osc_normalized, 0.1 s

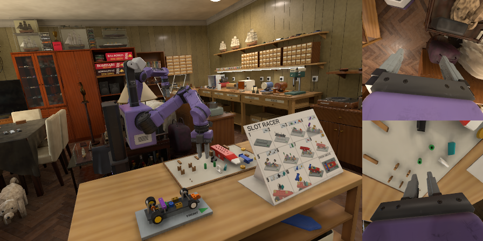R 248 -566 94, 1 -1 -100, 70 -71 1, 25. L 418 404 288, 0 0 -100, 0 100 0, 94. Base. Camera -164 -1340 492, 36 90 -24, 91 -39 -9

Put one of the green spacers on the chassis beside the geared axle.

[0.011, 0.010, -0.024, -0.007, 0.009, -0.012, 0.47, 0.000, 0.000, 0.000, 0.000, 0.000, 0.000, -1.00, 0.000, 0.000, 0.000]
